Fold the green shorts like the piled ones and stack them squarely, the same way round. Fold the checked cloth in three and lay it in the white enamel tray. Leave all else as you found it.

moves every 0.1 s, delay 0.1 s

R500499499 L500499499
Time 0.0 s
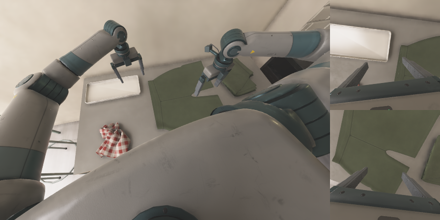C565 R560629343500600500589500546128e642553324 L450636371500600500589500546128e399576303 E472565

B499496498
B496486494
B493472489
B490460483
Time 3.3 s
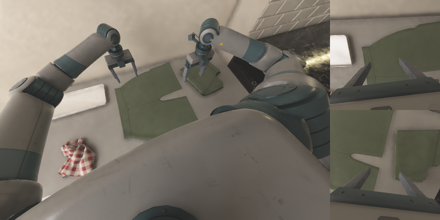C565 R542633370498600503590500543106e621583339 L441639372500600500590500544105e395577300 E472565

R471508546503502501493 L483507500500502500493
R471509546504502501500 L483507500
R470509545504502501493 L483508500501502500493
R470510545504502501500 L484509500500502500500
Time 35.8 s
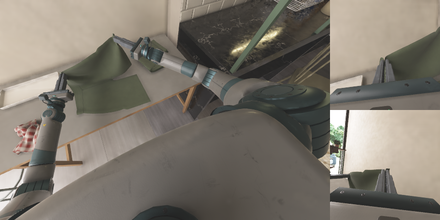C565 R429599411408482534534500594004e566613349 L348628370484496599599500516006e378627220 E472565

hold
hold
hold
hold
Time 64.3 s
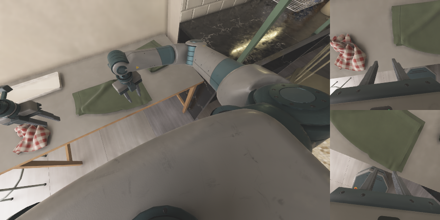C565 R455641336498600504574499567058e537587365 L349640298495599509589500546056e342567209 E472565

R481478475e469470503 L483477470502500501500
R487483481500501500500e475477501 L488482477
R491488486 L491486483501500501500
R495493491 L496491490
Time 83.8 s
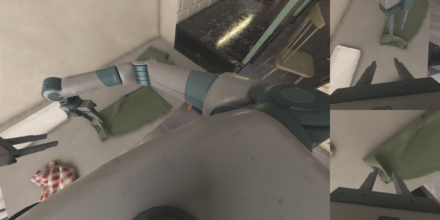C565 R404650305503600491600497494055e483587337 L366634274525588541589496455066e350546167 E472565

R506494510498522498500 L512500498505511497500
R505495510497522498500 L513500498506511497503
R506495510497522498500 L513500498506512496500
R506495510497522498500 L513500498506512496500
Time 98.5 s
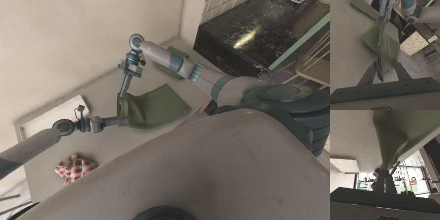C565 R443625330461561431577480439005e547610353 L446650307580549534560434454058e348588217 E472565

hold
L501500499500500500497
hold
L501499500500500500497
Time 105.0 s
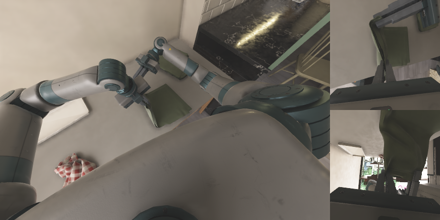C565 R457618342441531425577493436006e565617345 L479623318519597516576475560006e386580293 E472565

R516484515496504507500e510502496 L515488508494501507500e529477524
R511488511 L511491505495501505500e519479517
R507491507499502503500 L507494502497500503500e512483511
Le506488506
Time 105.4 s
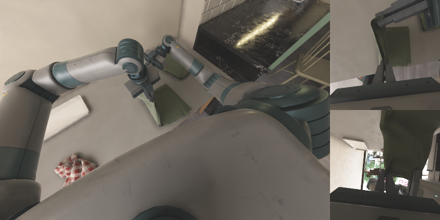C565 R463613348436522426575496434006e569618344 L484619322509599508578488561006e397571303 E472565

hold
hold
hold
L499500500
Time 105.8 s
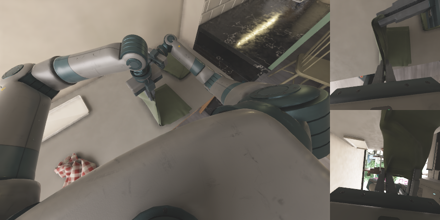C565 R465612348436520426575496434006e570618344 L485618323507599507578490562006e399568304 E472565

L498501503
L497501503
hold
hold
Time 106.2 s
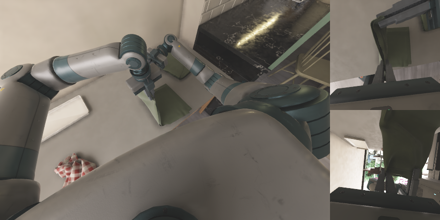C565 R464612349435520426575497434005e570618344 L484619324507599507578490562006e398568304 E472565

R499499499
hold
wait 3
R498499498 L499499498 B500499500
R496499497 L497499497 B500497499
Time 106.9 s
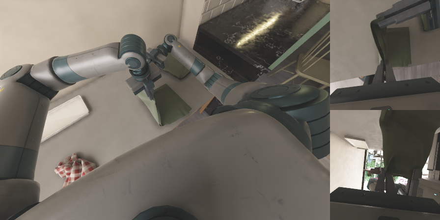C565 R464612349435520426575497433005e570618344 L484619324508599507578489561006e398568304 E472565

R494499497 L495499496 B500496499
R493499496 L494499496 B500495499
R491499495 L492499495 B499493499
R489499494 L490499494 B499492499
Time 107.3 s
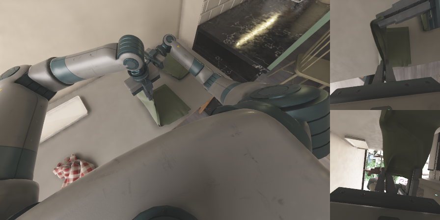C565 R463612348435520426575497434005e569618344 L483619323508599507578489561006e396568303 E472565

R488499493 L489499493 B500491498
R486499493 L487499492 B500490498
R484499493500500500500 L484499492499499500500 B499489498
R483499492 L484499491 B499488498
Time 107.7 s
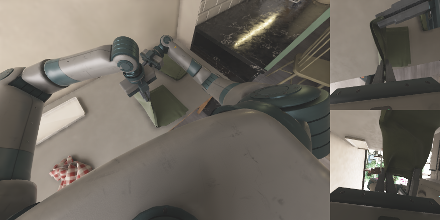C565 R458612346436520426575496434005e566619344 L478619321508599507578489561006e392569300 E472565

R482498490 L483499490 B499487497
R481499490 L482499490 B499487497
R479499490500499500500 L480499490500499500500 B499486497
R478499489 L479499489 B500485497
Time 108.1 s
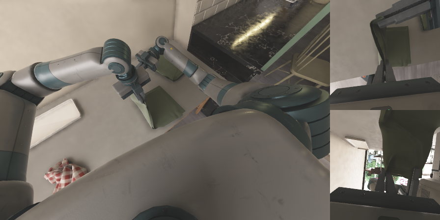C565 R453612343436520426575496434005e562619343 L473619319508599507578490562006e387569297 E472565

R477499489 L479499489 B500484497
R477499490 L478499489 B499484497
R477499489501500501500 L478499488500499501500 B499484497
R477498488 L478499487 B499483497
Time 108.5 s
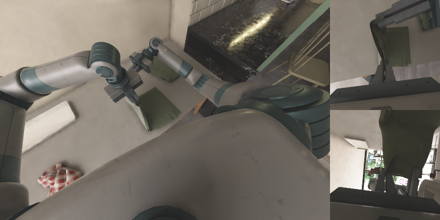C565 R445612340437520425576496435005e555620343 L466619316508599507577489563006e380569292 E472565

R476499488 L477499488 B499483496
R476499488500500500500 L477499489499499500500 B499483496
R476499488500499500500 L478499488 B499484497
R476499488 L478499488 B499484497
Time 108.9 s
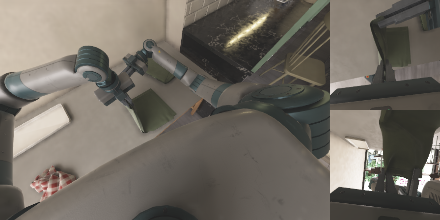C565 R437612336437520425576497436005e549620343 L458619313508599507577490563006e373569287 E472565

R477499488 L478499488500499500500 B499484497
R478499488 L479499488 B499484497
R479499489501500500500 L480499489500499500500 B499485497
R480499489 L481499489 B499485497
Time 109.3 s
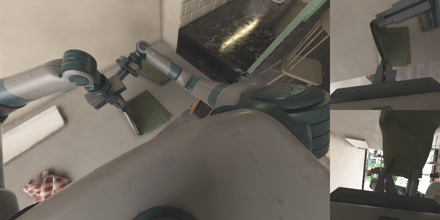C565 R429612332438520424577496437005e542620343 L450619309508599507576489564006e366569279 E472565

R480499490 L481499489 B499486497
R481499490500500500500 L482499490500499500500 B499487497
R483499491 L484499490 B500488498
R484499491 L485499491 B500489498
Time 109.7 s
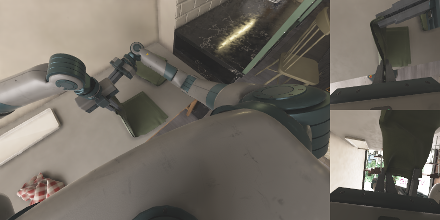C565 R423612330439521424578496437005e537620342 L445619306508599508575489565006e362568273 E472565

R486499492 L486499492 B499490498
R487499493500500501500 L488499493 B499491498
R489498493 L490498493 B500492498
R490499494 L492499494499499501500 B500493499
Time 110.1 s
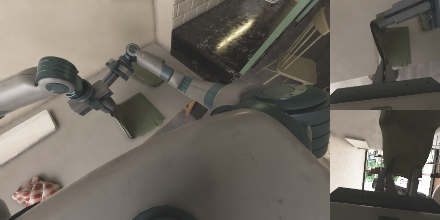C565 R419612327439520423578496437005e533620342 L440619304508599508575489565006e358568268 E472565

R492499496501500500500 L492499495 B499495499
R494499496 L495499495 B499496499
L496499496500500500500 B500497499
R498499498500500500500
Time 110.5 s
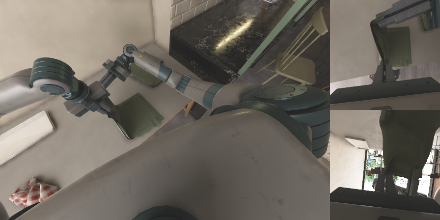C565 R416612326440521423578497438005e531619342 L438619302507599507575490566006e357568265 E472565

hold
R499499499 L500499499
hold
hold
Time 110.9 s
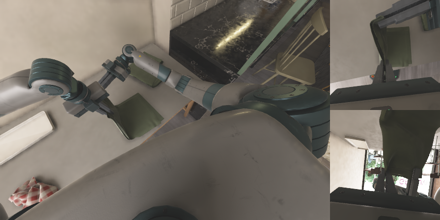C565 R415612326440521423578496438005e530619341 L437619302507599507575490566006e356568264 E472565

hold
R505502503 L505503503499500501500
R509507507500501501500 L509507506498500502500
R515513512 L514512511497500503500
R520517515499502502500 L519515514496500504500
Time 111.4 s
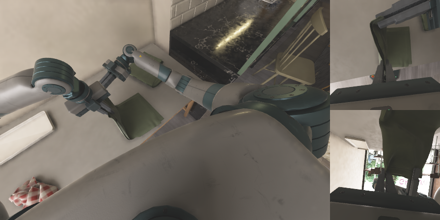C565 R417613327440520423578497438005e532620341 L438621304506600506575491566006e359569268 E472565

R522519517499502502500 L521517516496500505500
R523521517499502502500 L521519516496500505500
R522521518499502502500 L521520516496500505500
R522522518 L521520516496500505500e527502530
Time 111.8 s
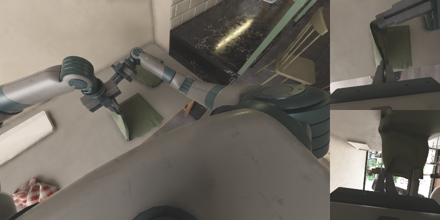C565 R424620332438518424577497436005e538622340 L444627309501600501575499566006e368572279 E472565

R522522517500502501500 L521521517496500505500e526495530
R522522517501503500500 L521521517497500504500e527495528
R522522518501503500500 L521522516497500503500e527502524
R521523517 L520522516498500503500
